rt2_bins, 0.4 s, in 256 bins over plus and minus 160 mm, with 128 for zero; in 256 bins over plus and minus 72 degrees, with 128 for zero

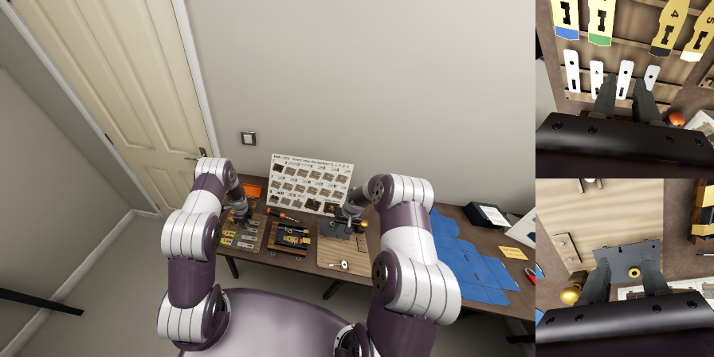R 496 -212 1021, 1 0 -100, -2 100 0, 42. L 456 228 964, 0 -8 -100, 100 2 0, 26. Base. Camera 23 19 1748, 69 15 -70, 22 -98 0

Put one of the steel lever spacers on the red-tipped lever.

0 128 128 128 128 128 128 141 128 132 114 127 128 128 185 128 128 128
